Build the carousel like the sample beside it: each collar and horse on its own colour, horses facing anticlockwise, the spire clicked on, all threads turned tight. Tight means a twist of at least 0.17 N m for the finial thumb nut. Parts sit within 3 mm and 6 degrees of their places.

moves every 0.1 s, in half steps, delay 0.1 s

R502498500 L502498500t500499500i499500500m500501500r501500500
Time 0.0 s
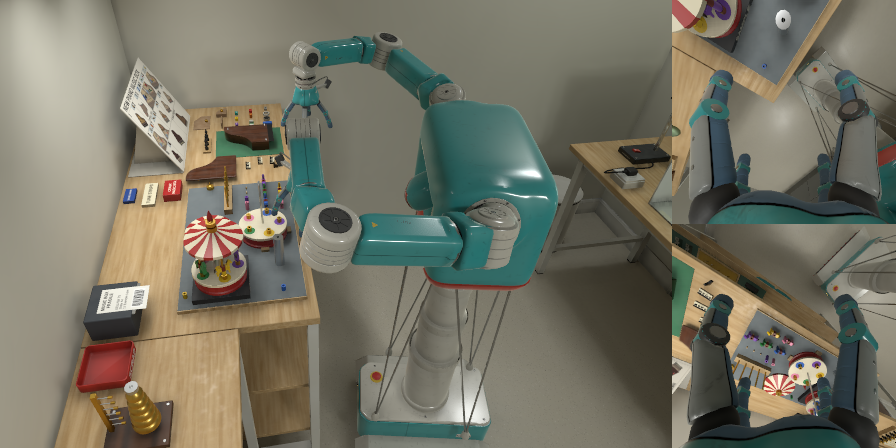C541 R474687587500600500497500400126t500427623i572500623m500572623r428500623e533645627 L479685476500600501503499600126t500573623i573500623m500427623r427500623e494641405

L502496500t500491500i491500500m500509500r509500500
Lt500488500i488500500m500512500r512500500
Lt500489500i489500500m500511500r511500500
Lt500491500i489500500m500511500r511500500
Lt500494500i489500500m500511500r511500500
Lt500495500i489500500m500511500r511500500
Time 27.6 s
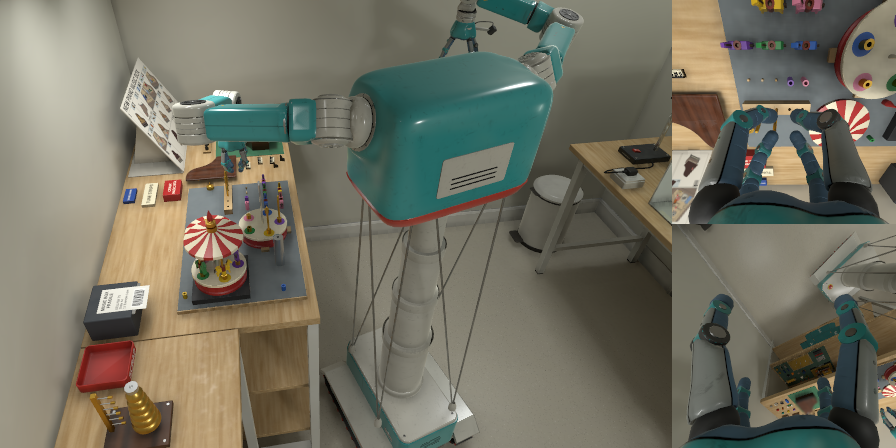C541 R596657645500600500410500457126t500427623i572500623m500572623r428500623e658620611 L418715567501600500582499443024t500519623i519500623m500481623r481500623e417638497

L457526504
L480520500500500502500
L496510500
L500502498
hold
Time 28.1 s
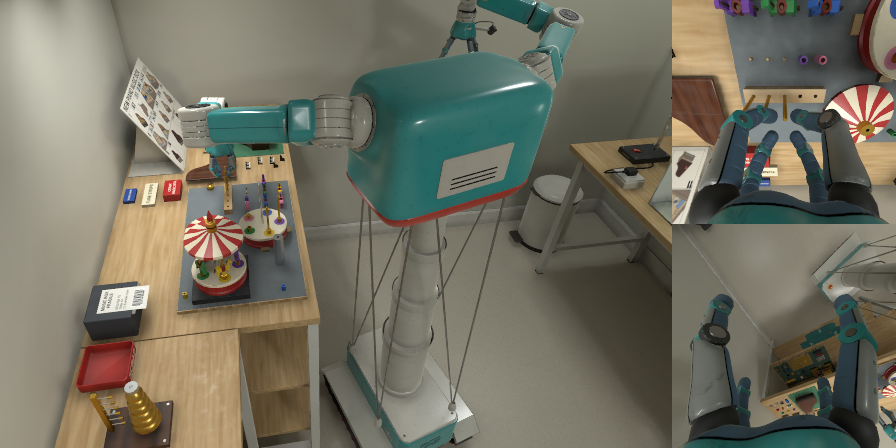C541 R596657645500600500410500457126t500427623i572500623m500572623r428500623e658620611 L410721569500600500582500443024t500519623i519500623m500481623r481500623e418642500

hold
L500520498
L500544498
L502560498
L500560498
L500554498
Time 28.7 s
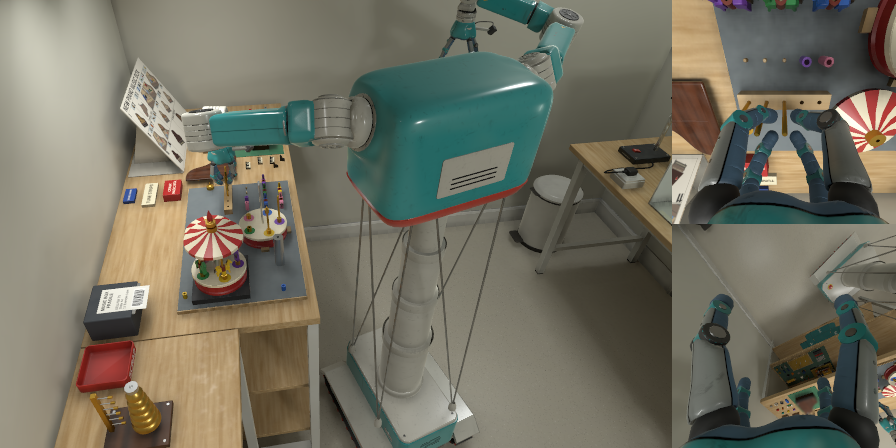C541 R596657645500600500410500457126t500427623i572500623m500572623r428500623e658620611 L410729569501600500582500443024t500519623i519500623m500481623r481500623e420647502

L500540498
L502526498
L502514498
L500504500
hold
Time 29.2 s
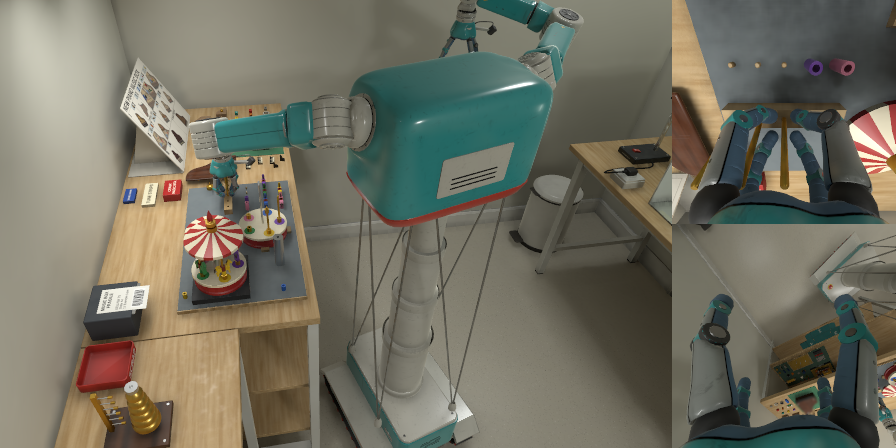C541 R596657645500600500410500457126t500427623i572500623m500572623r428500623e658620611 L410740568501600500582500443024t500519623i519500623m500481623r481500623e422653505

hold
hold
Lt500494500i495500500m500505500r505500500
hold
Li494500500m500506500r505500500
Lt500494500i494500500m500506500r506500500
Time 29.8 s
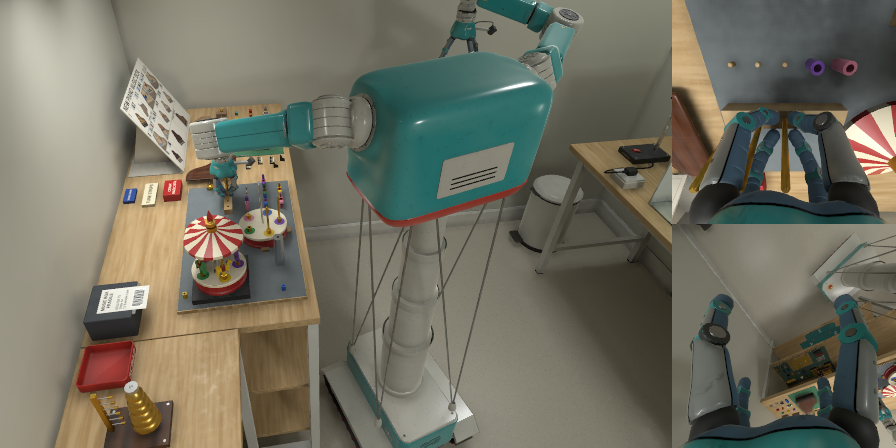C541 R596657645500600500410500457126t500427623i572500623m500572623r428500623e658620611 L410740569500600500582500443016t500514623i515500624m500485624r484500623e422653505

Lt500495500i494500500m500506500r506500500
Lt500495500i494500500m500506500r506500500
Lt500494499i494500499m500506499r506500499
Lt500494499i494500499m500506499r506500499
Lt500499499i494500499m500502499r506500499
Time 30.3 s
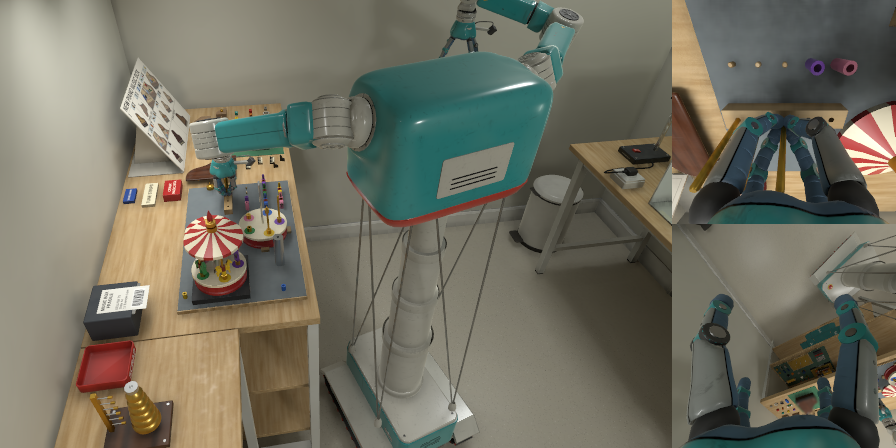C541 R596657645500600500410500457126t500427623i572500623m500572623r428500623e658620611 L410740569500600500582500443003t500508624i509500624m500491624r491500624e422653505

Lt500497498i494500497m500507497r506500497
Lt500493496i490500494m500512493r510500494
Lt500491495i487500492m500514492r513500492
Lr512500492
L502488498
